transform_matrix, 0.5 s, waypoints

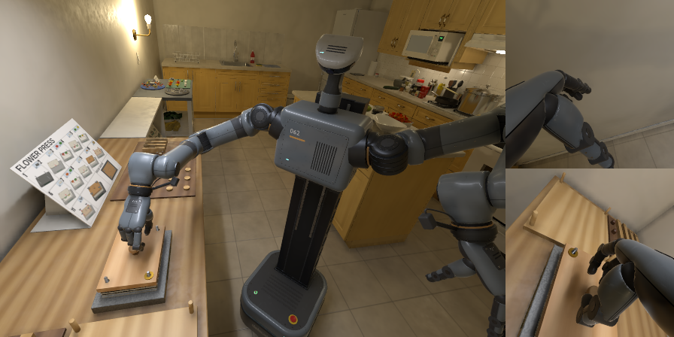R 610 -275 982, 1 0 -100, 86 51 1, 19, tips 17 21 107, 26 70 108, 6 44 75, -13 40 67. L 379 442 1116, -1 0 -100, -50 -86 1, 96, tips 17 13 122, 29 -106 123, 6 -107 125, -18 -107 121. Camera 839 223 1548, -72 -45 -53, -57 82 8
right matrix: -0.509 0.860 0.012 0.610 0.861 0.509 0.001 -0.275 -0.005 0.011 -1.000 0.982; gripper: 0.019; thumb: 0.017 0.021 0.107; index: 0.026 0.070 0.108; middle: 0.006 0.044 0.075; ring: -0.013 0.040 0.067
left matrix: 0.865 -0.502 -0.009 0.379 -0.502 -0.865 -0.005 0.442 -0.006 0.009 -1.000 1.116; gripper: 0.096; thumb: 0.017 0.013 0.122; index: 0.029 -0.106 0.123; middle: 0.006 -0.107 0.125; ring: -0.018 -0.107 0.121

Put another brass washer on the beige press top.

right matrix: -0.204 0.979 0.002 0.493 0.979 0.204 0.005 -0.438 0.004 0.003 -1.000 0.967; thumb: 0.017 0.022 0.107; ring: -0.013 0.040 0.066
left matrix: 0.865 -0.502 -0.009 0.379 -0.502 -0.865 -0.004 0.443 -0.006 0.008 -1.000 1.116
